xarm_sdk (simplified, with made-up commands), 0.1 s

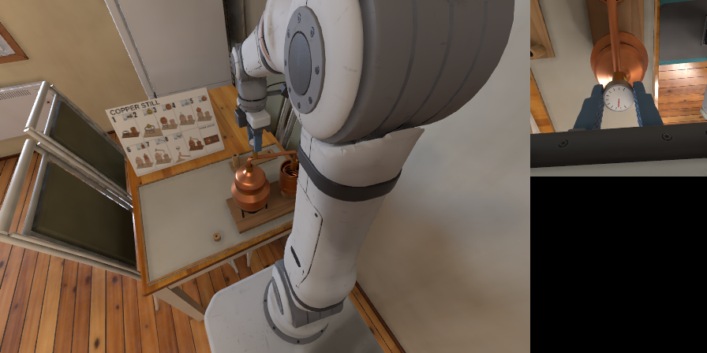R 439 -58 352, 0 0 -100, -100 0 0, 32. Camera -7 117 772, 58 -27 -77, -42 -91 0
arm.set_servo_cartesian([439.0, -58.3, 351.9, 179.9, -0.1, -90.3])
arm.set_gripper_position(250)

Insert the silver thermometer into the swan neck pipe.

arm.set_servo_cartesian([439.1, -58.3, 346.9, 179.9, -0.1, -90.3])
arm.set_gripper_position(0)
